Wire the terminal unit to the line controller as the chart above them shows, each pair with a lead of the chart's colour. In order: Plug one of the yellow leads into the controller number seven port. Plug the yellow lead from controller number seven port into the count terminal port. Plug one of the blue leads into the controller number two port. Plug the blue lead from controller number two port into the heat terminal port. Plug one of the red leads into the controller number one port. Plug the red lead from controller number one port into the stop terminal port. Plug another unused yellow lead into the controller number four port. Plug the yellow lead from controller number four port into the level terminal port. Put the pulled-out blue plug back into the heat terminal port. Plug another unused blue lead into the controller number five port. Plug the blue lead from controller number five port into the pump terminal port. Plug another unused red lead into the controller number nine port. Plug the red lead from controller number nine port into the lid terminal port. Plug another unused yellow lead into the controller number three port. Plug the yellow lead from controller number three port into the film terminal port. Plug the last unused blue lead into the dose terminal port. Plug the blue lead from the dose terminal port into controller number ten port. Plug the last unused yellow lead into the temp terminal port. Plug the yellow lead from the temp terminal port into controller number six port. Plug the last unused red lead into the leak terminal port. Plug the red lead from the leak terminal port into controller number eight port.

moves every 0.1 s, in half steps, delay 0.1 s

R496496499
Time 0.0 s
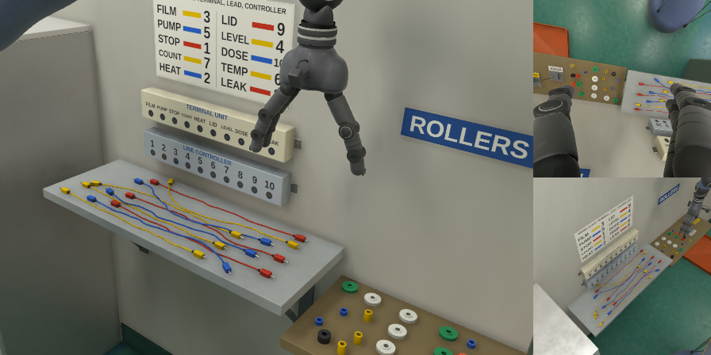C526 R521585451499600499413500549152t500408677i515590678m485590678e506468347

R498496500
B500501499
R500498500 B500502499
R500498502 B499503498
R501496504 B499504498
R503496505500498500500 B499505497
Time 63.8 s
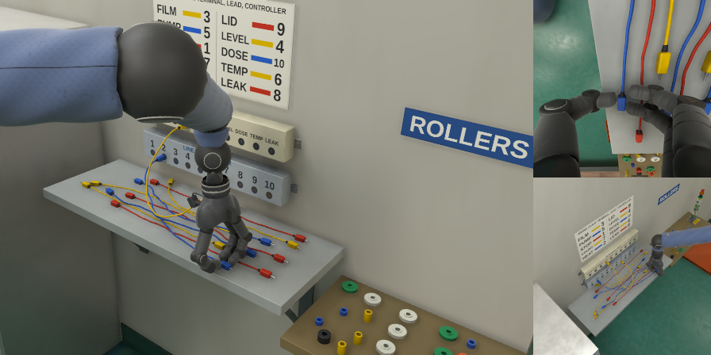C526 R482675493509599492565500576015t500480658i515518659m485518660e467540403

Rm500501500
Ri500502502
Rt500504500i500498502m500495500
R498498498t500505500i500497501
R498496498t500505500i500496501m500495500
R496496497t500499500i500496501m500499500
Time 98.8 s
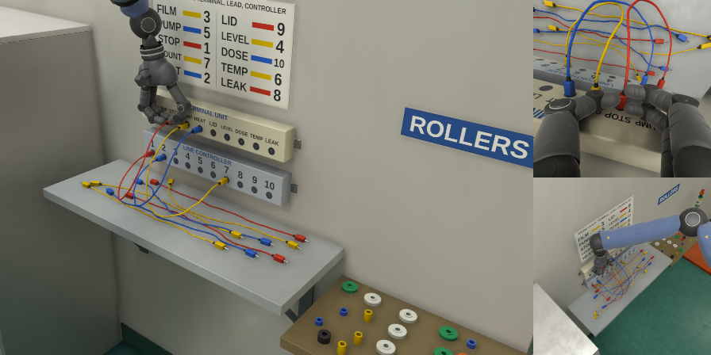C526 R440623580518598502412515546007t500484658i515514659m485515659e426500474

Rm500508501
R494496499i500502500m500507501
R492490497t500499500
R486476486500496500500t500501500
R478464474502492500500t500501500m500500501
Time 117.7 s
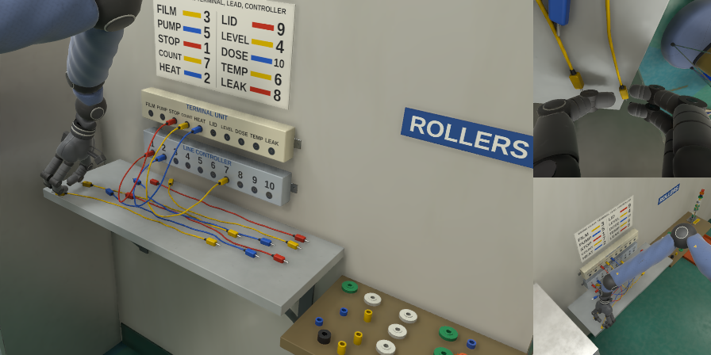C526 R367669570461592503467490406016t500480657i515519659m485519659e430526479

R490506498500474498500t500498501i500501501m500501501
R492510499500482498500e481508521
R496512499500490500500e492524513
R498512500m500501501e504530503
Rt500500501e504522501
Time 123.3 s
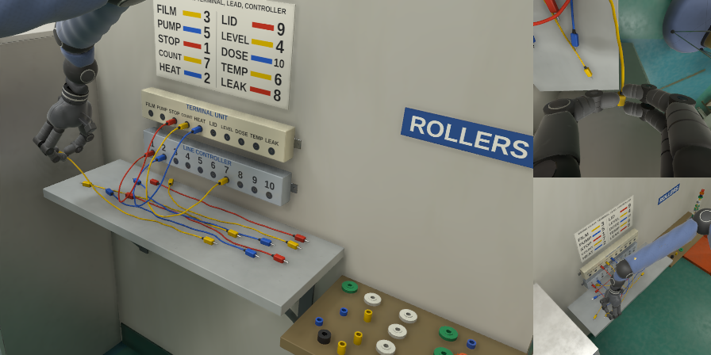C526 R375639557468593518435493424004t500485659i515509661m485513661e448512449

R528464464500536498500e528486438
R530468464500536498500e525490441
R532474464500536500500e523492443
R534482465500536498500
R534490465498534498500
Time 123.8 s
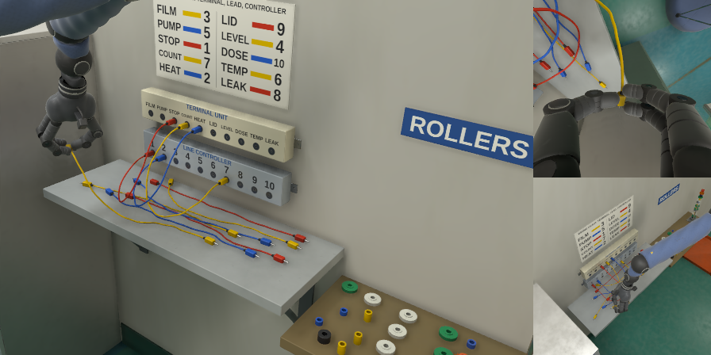C526 R384631548477593529413494451004t500485659i515509661m485513661e454509434

R534496465498534498500
R537500467500536498500
R539508468500536498500e514506464
R539516468498536498500
R541520470498536498500
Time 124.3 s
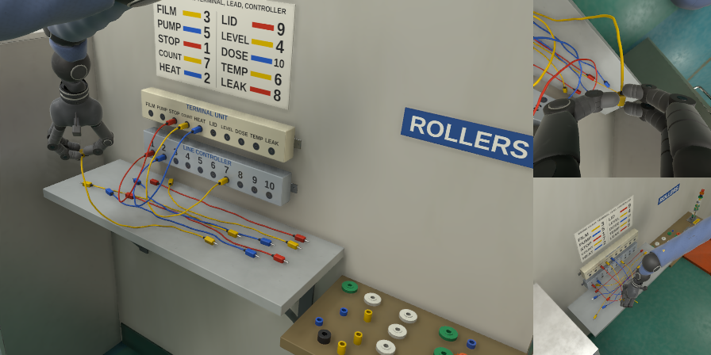C526 R395632538489593535402495482004t500485659i515509661m485513661e458510424

R541524472498536498500
R542524478499536496500
R541522484499536496500e502510498
R537520494498536498500e499508508
R536520502498536498500e498508516
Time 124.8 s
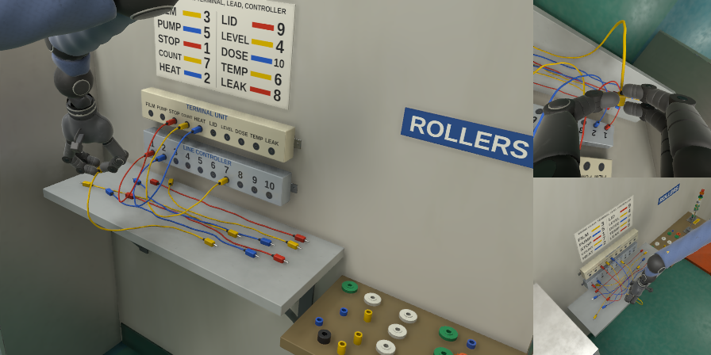C526 R408639532504594534402497519004t500485659i515509661m485513661e459513421

R537518512498536498500
R535516522498536498500t500513492i500489494m500489494
R537516534498536498500t500512494i500490495m500490495
R539516547498534498500t500511494i500491495m500491495
R545520564498522498500e483516556
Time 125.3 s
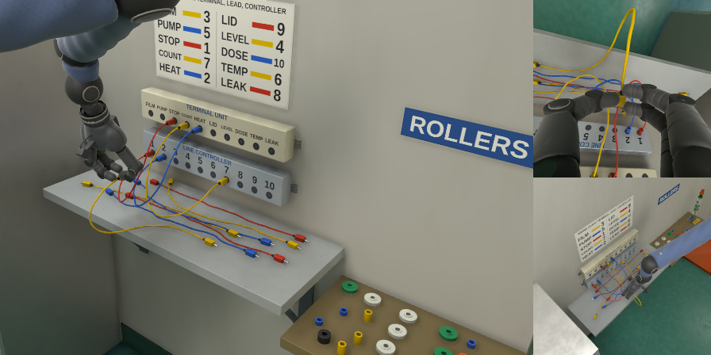C526 R419644538515594530412499548004t500485659i515509661m485513661e457516431

R549522576500510498500t500512493i500490494m500490495e484520552
R554520581500504498500t500513492i500489494m500489494e487528547
R557520580t500514491i500488493m500488493e487530545
R556518569e488526539
R554516559
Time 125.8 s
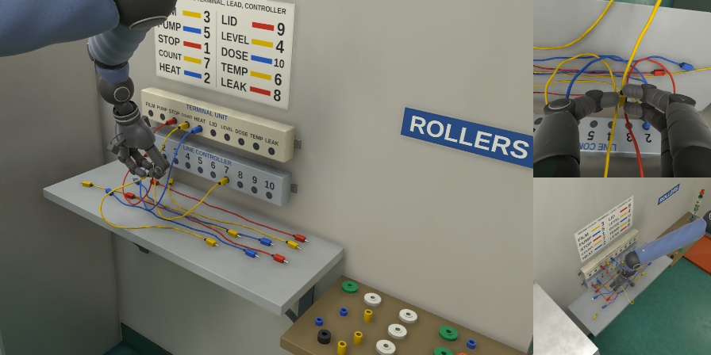C526 R433651559518594528417500555004t500485659i515509661m485513661e452521445

R548510544
R538506528
R522502514t500513492i500489494m500489494
Rt500510494i500491495m500491495
hold
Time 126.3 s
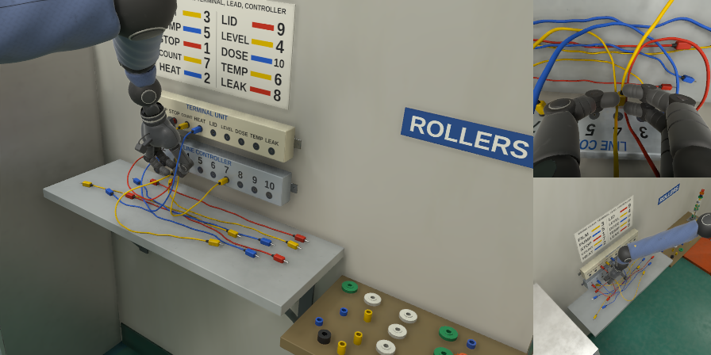C526 R444654567518594528416500555004t500485659i515509661m485513661e452525448

hold
hold
hold
hold
hold
R485496504
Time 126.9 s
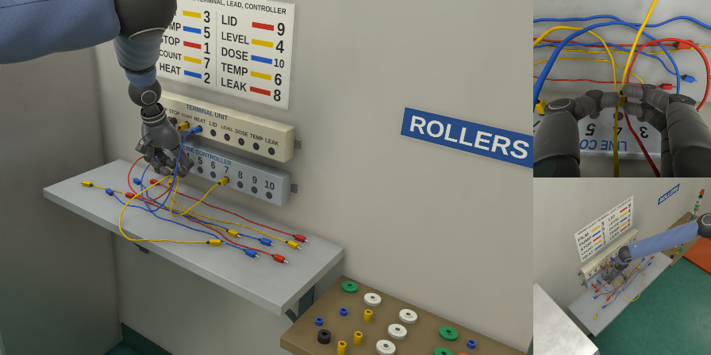C526 R444654567518594528416500555004t500485659i515509661m485513661e452525448

R474496508
R476496512
R486498514
R499498508
R512498500e500502500
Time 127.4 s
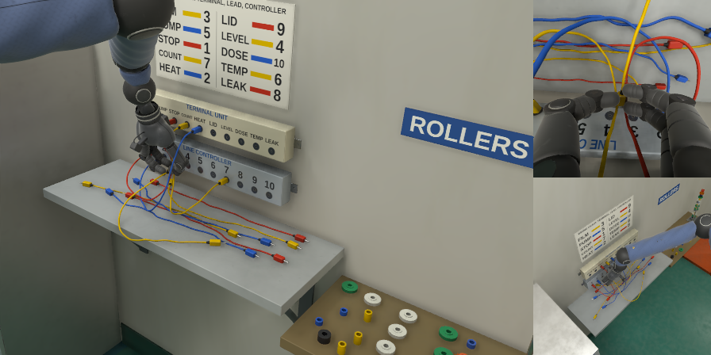C526 R440654570518594528416500555004t500485659i515509661m485513661e450525451

R520496491e505502491
R518496487e508502485
R510496489
hold
hold
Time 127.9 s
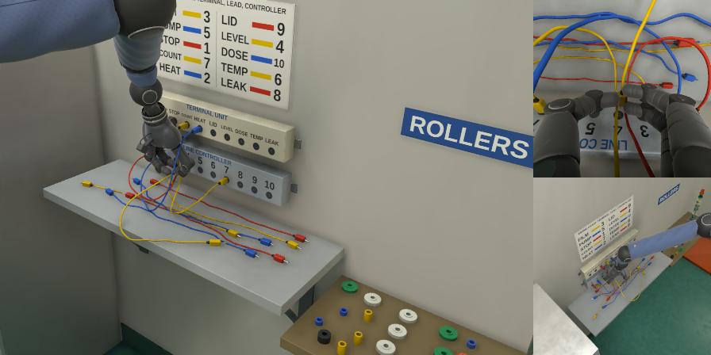C526 R444654568518594528416500555004t500485659i515509661m485513661e451524448

hold
hold
hold
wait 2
R489496490
R479496477
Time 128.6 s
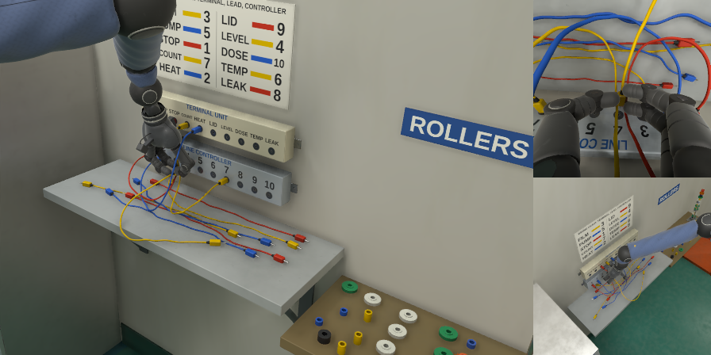C526 R444654568518594528416500555004t500485659i515509661m485513661e451524448

R469496463
R463496454502500498500
R449498437e516496464
R437498423502500498500e516494460
R432498419502500498500e514492464
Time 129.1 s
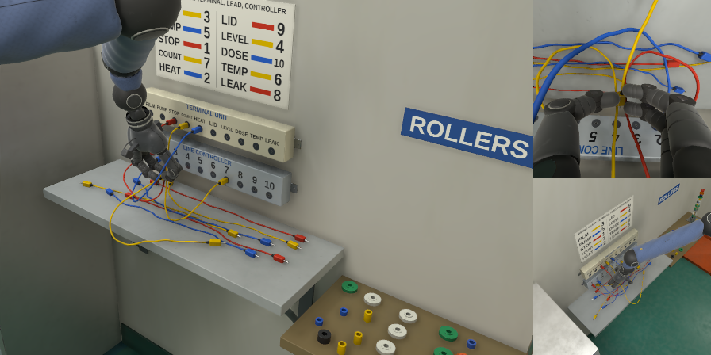C526 R434653555519593530416500555004t500485659i515509661m485513661e455522439

R430500418e513496466
R429500424502500498500e510498473
R433500439t500512493i500490494m500490494e506500485
R462504486t500513492i500489494m500489494e499508508
R505496547t500514491i500488493m500487493e492514527
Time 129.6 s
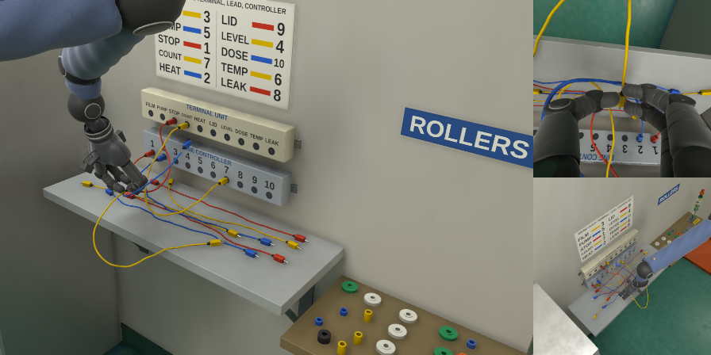C526 R417654537521593532416500554004t500485659i515509661m485513661e457520435

R537498585t500513493i500489494m500488494e486514540
R553498591500502500500t500510494i500491495m500490495e486512538
R557496588t500511493i500490494e486514536
R558494582t500512493i500489494m500488494e487514534
R561496566t500514492i500488493m500487493e493516521
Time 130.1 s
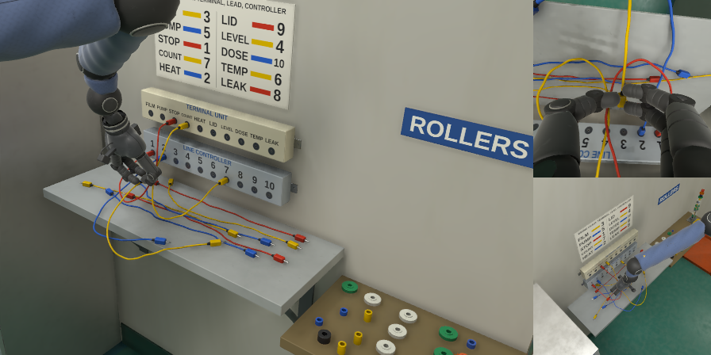C526 R429654558521593531417500555004t500485659i515509661m485513661e452523445

R559496548t500514491i500487492e498518510
R553496524m500487492e502512500
R543496507t500513492i500488493m500488493
R524496500t500512493i500489494m500489494
Rt500511494i500490494m500490494
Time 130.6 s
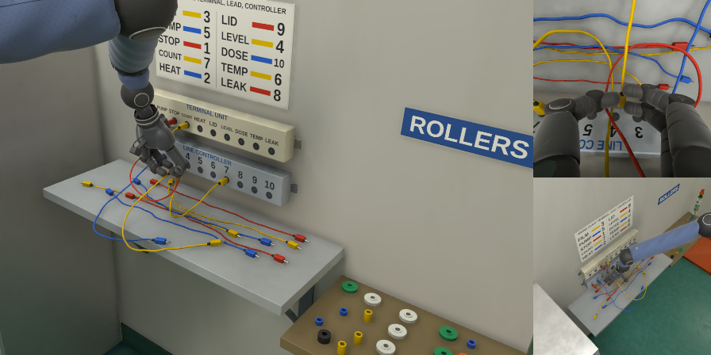C526 R443654567521593531417500555003t500485659i515509661m485513662e452525446

R498496502
hold
hold
hold
hold
hold
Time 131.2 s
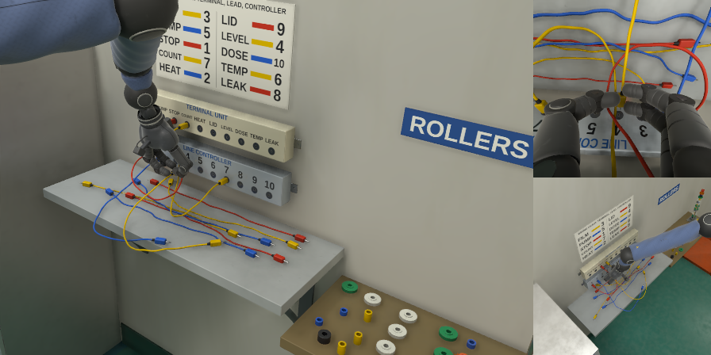C526 R443653567521592532417500555003t500485659i515509661m485513662e452525446

hold
hold
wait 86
R500496502
R503494505498498502500
R505492507
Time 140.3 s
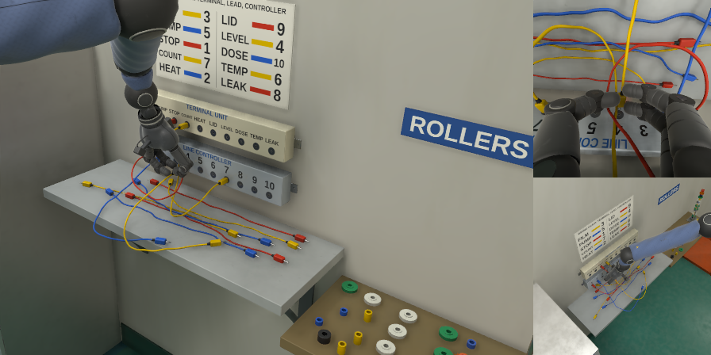C526 R444653568520593531416500555003t500485659i515509662m485513662e452524446

R505492507498498502500
R505492507498498502500
R505494507
R505498507498500500500
R503500507
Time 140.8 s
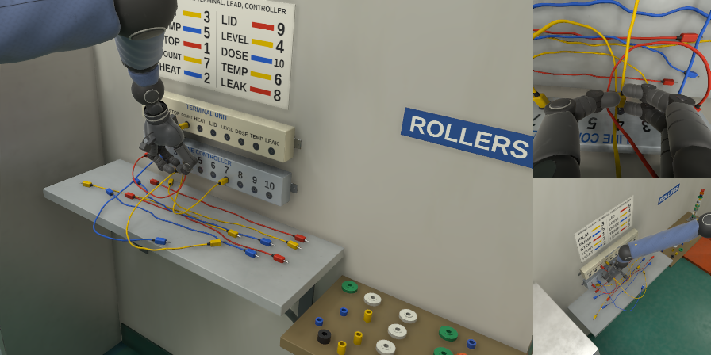C526 R446653569519593530416500554003t500485659i515509662m485513662e452525447

R503500509t500511493m500489494
R503498509500500500500t500513492i500489493m500488493
R505496509502500498500t500514492i500488493m500487493
R505494509507500495500t500514491i500487492m500487492
R504494511509502493500
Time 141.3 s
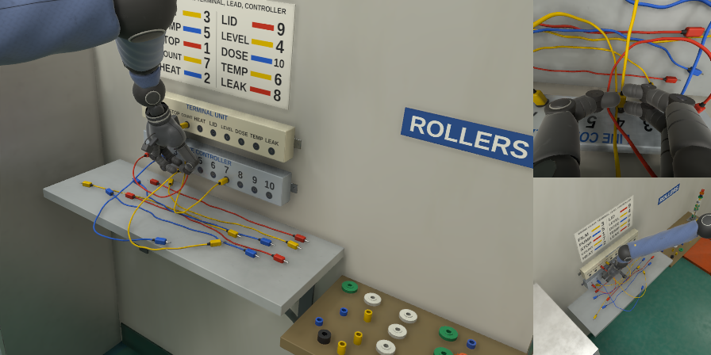C526 R447653571522591534415500553003t500486659i515509661m485513662e452526447

R506492511509502495500
R508494513
R510494516e494500511
R509494518e491498517
R498498500e502508498
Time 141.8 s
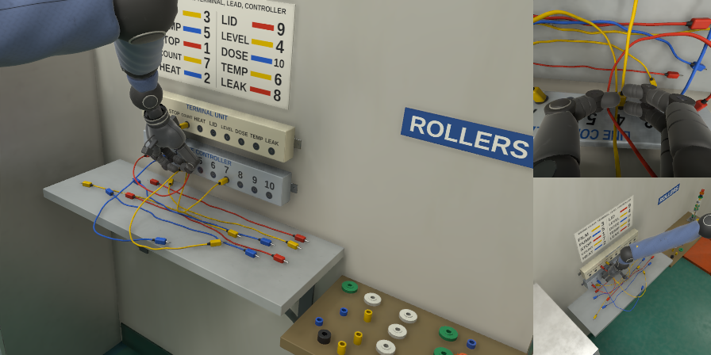C526 R448653572523590537416500554003t500485659i515509661m485513662e452525447

R496496497e505510493
R498498498e502510500
R498498500498500500500
hold
hold
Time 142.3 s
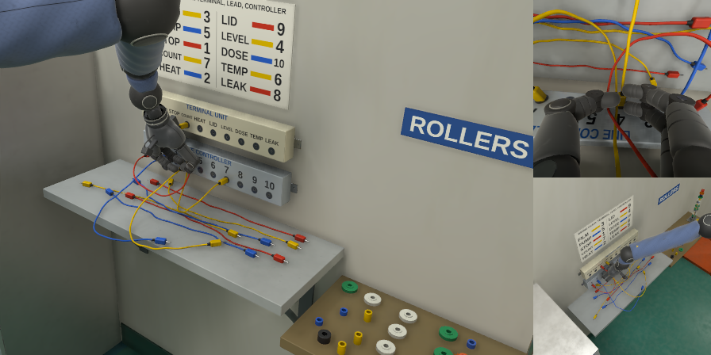C526 R448653572524590537416500554003t500485659i515509661m485513661e453526446

R502494502502500498500
R503492507505500497500
R505492507500496500500
R507490507495494503500
R505490509493500505500
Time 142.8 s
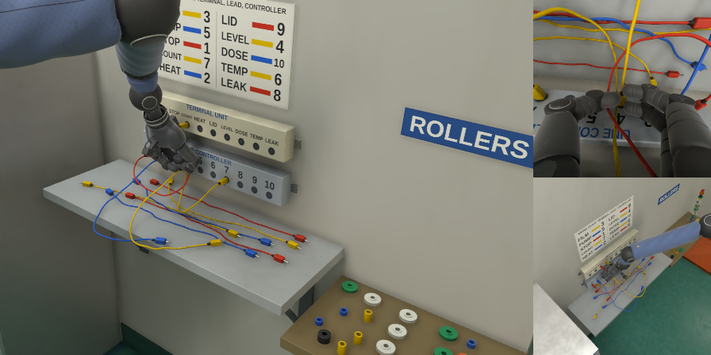C526 R448652572522590538414500551003t500485659i515509661m485513662e453526445

R502490510493508503500
R502492510498512502500
R502494510502510500500
R505494509502502498500
R507492507498496500500
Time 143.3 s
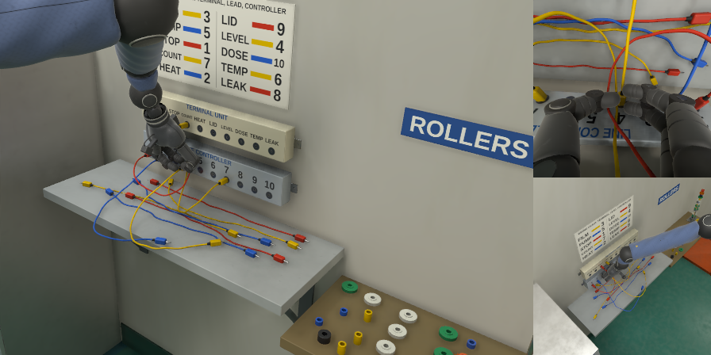C526 R448652573525589538417500555003t500485659i515509661m485513662e453527446

hold
R505492507
R505494507498500500500
hold
hold
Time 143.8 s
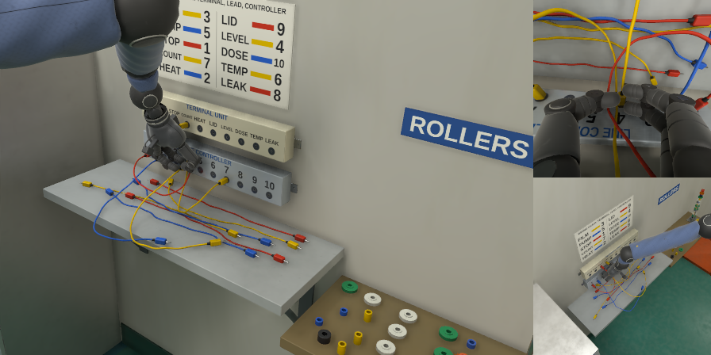C526 R448652573524589538415500553003t500485659i515510661m485513662e453527446

hold
hold
hold
hold
hold
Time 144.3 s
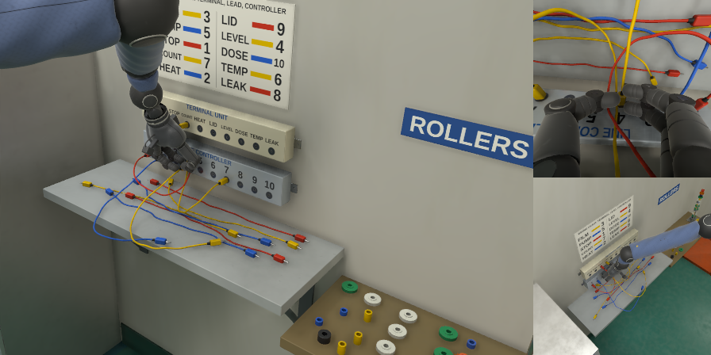C526 R448652573524589538415500553003t500485659i515510661m485513662e453527446

hold
hold
hold
hold
hold
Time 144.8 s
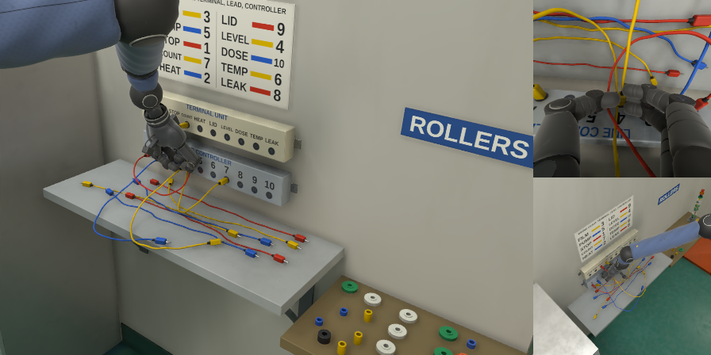C526 R448652573524589538415500553003t500485659i515510661m485513662e453527446

hold
hold
hold
hold
hold
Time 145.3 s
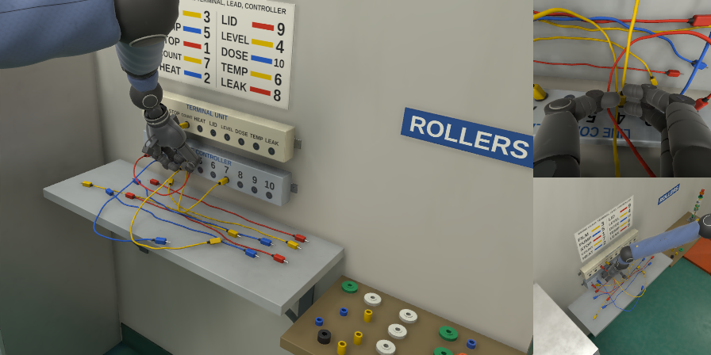C526 R448652573524589538415500553003t500485659i515509661m485513662e453527446

hold
hold
hold
hold
R501494504i500488493
R498496502500500500500t500507495i500495496m500493495
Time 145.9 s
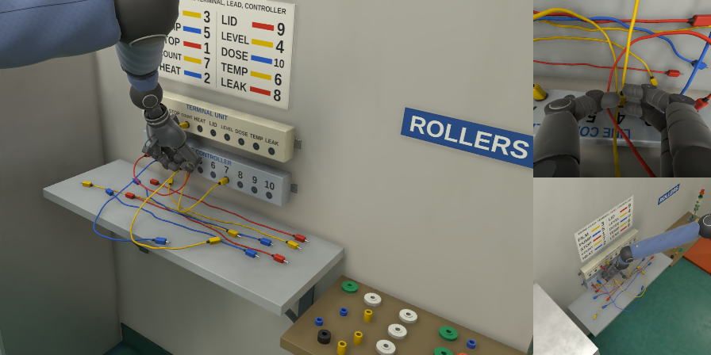C526 R448652573524589538415500553003t500485659i515509661m485513662e453527446

R498496500t500497499i500506498m500503497
R498496500t500491501i500512500m500508499
Rt500490501i500512500m500508499
Rt500493500m500508500
R496494499t500498499i500503500m500505500
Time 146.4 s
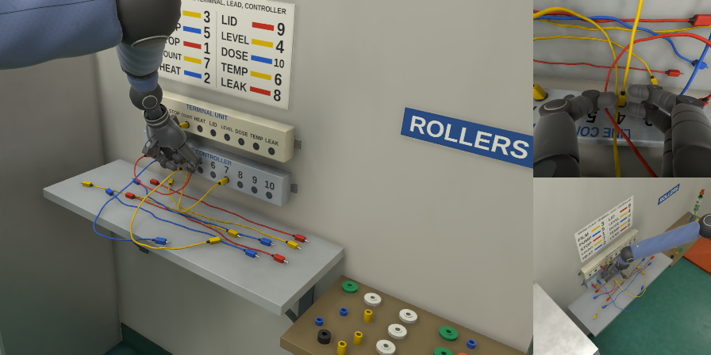C526 R448652573524589538415500553021t500477659i515520660m485520660e453527445

R493492495
R485482481
R471474463e505478481
R455472440m500499500e511478465
R441478422m500498500e515480456
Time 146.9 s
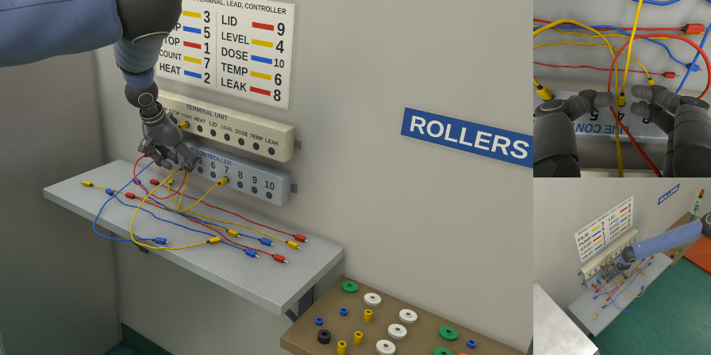C526 R444648567524589538415500553024t500476658i515522660m485524660e455522440

R437486413e515484456
R437488413m500498500e515488456
R437488413498504502500e512490461
R437490413495510503500e506486473
R443492412491518505500e500484490
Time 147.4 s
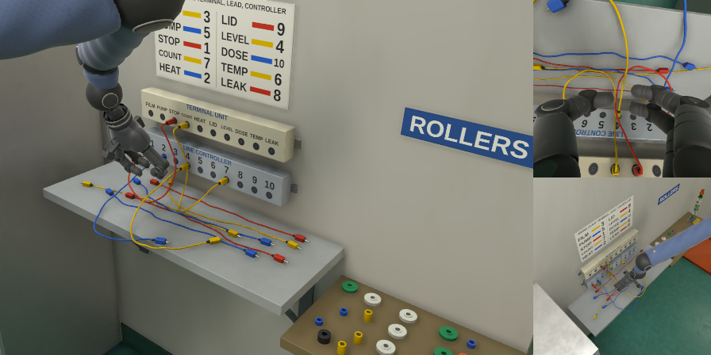C526 R428645544525589537417500555023t500476658i515522660m485522660e458517429

R453494414489528508500e499482494
R480502418488532510500
R516512426488534510500
R550522437488534510500
R575530447490532511500e517520454
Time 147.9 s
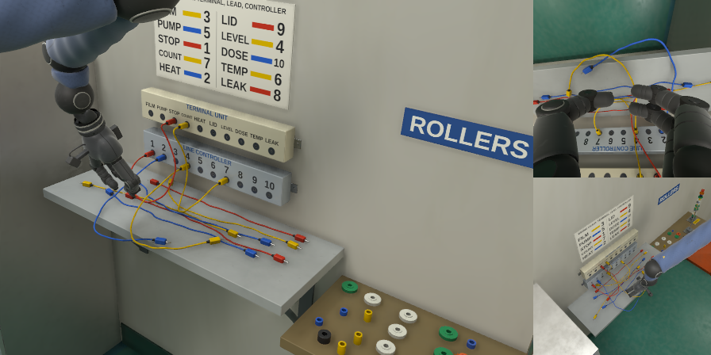C526 R427647520525594522436499577023t500476658i515522660m485521660e460516423

R586532455490530511500
R589530459493530509500
R589530459495530509500e516530452
R591530459495530509500e516530452
R593530464495530509500e512528463
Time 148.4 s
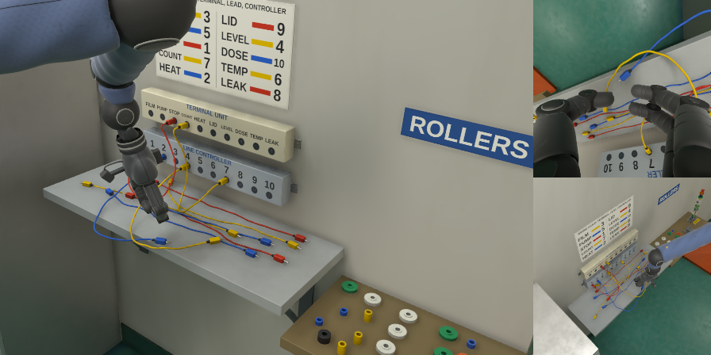C526 R449655509521597510458500591023t500476658i515522660m485521660e464523409

R591534476496530512500
R582540507496530512500
R569540535496528510500
R549534548499518504500e493530556
R531524545500508500500e493522545
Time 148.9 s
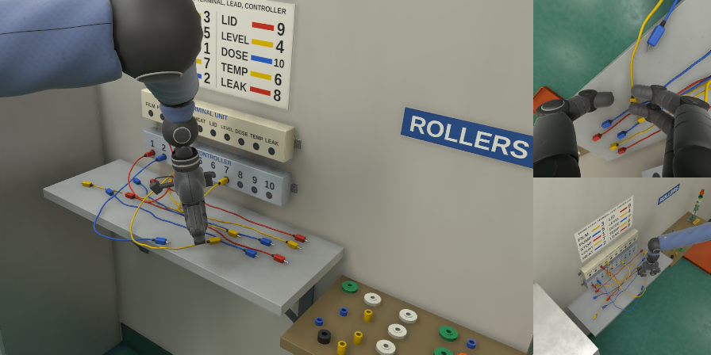C526 R471666510512599502483500599023t500476658i515522660m485521660e465531413

R512508526
hold
R498494500
hold
hold
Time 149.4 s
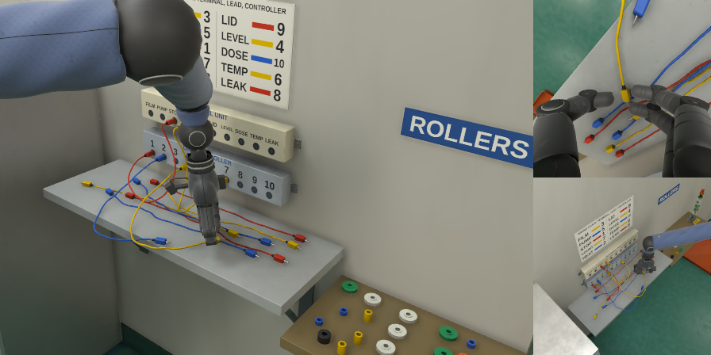C526 R474668514512599501485500599023t500476658i515522660m485521660e464532416

hold
R496498501
R496498501
hold
hold
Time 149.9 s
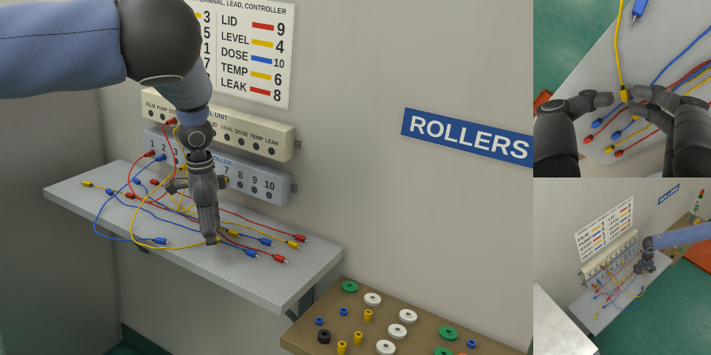C526 R474669515512599501485500599023t500476658i515522660m485521660e464533417

R496498501500494500500t500501500i500499500m500499500
R498500502500486500500t500505498i500496499m500496499
R498500502500478500500t500502500i500499500m500499500
R498502502500474500500t500506497i500495498m500495498
R498508502500474500500t500500501i500499500m500499500
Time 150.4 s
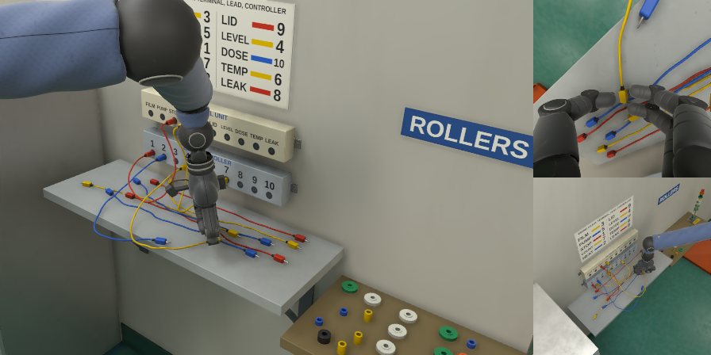C526 R474670515511599503471500596016t500480657i515519659m485519659e464532416

R498514500500478500500t500504499i500496499m500496499
R498516500502486500500t500498502i500501501m500502501e499506506
R498516500e499508508
R498514500500500498500e501518504
R498510500m500501501e501520504
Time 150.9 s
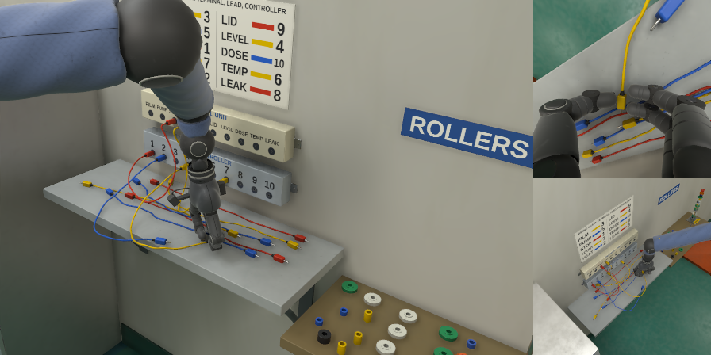C526 R474675515511599505461500592016t500480658i515519659m485519659e464534417

R496504499e499508506
Re499506504
Ri500501502
hold
R498500500500500500500t500504500i500498502m500496500
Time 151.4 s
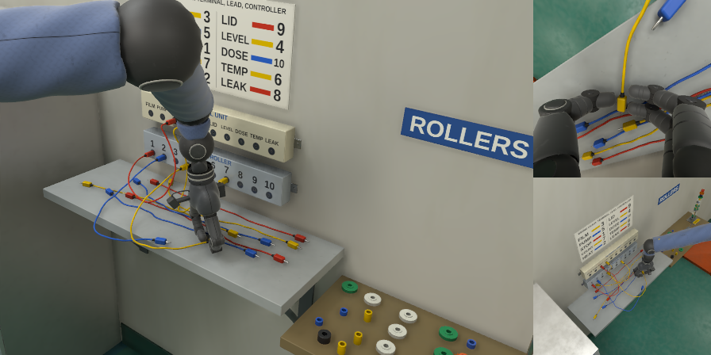C526 R474675515511599505461500592016t500480659i515518659m485519660e464534417

R498498500t500505500i500497502m500495500
R498496500t500505500i500496501m500495500
R498496500t500499500i500496501m500499500
R498494500i500496501
Ri500495500m500501499
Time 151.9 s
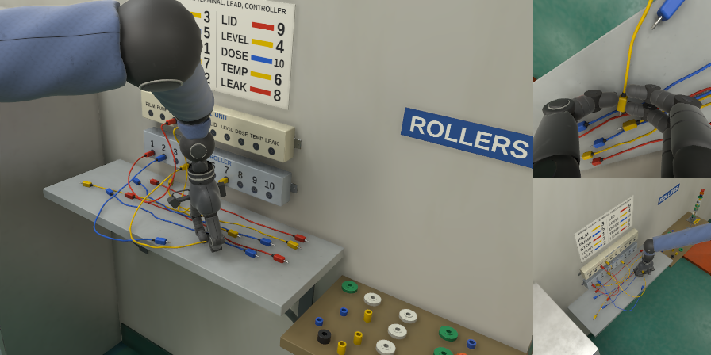C526 R474675515511599505461500592010t500482659i515513660m485516661e464534417

R498494500i500495500
Ri500495500
Ri500495500
Rt500501500i500499499
Rt500506497i500496497m500496498
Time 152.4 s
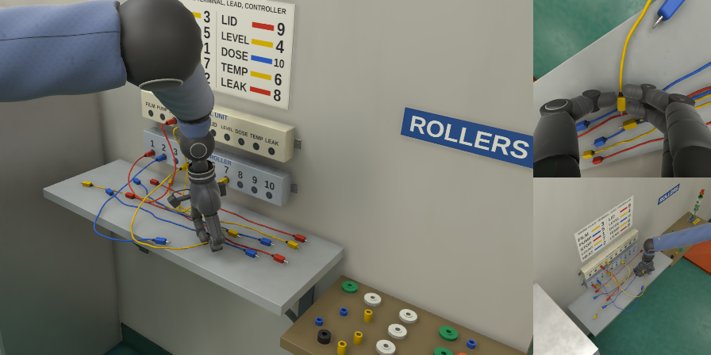C526 R474674515511599505461500592009t500481659i515508661m485517660e464534417

Rt500511494i500492494m500492496
Rt500514493i500489494m500489495
Ri500489494
R498496498
Rm500490496
